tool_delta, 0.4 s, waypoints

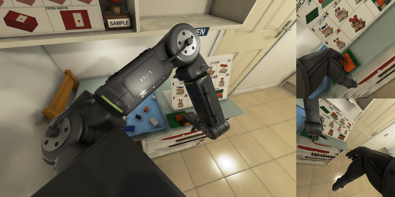R 379 245 -22, 0 100 0, 34 0 94, 81, tips 13 -10 103, 18 89 104, 3 90 105, -11 90 102, -24 88 86. L 224 503 258, 0 100 2, 21 2 -98, 45, tips 13 3 104, 14 -75 106, 5 -36 62, -8 -34 55, -18 -32 50. Base. Head 43 49. Camera 540, 0 75 66, 100 0 0

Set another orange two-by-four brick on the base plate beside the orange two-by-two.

R500499500500500500500t500500500 L500499457497500500502t500500500i500495499m500500500l500500500 E499500
